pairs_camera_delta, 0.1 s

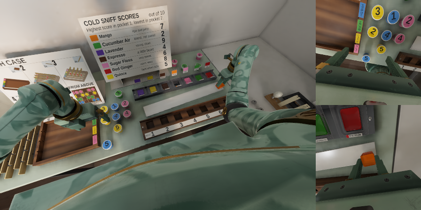R 403 -136 668, 0 46 89, 92 -36 19, 37. L -274 78 446, 0 46 89, 95 -27 14, 110. Base. Camera 573, 0 -46 -89

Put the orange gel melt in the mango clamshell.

R: position x=-12 y=-12 z=-22 rotation rx=+0.0 ry=+0.2 rz=+0.4 grip=-4 | L: position x=+0 y=+0 z=+0 | base forward=+0 left=+0 turn_left=+0.0
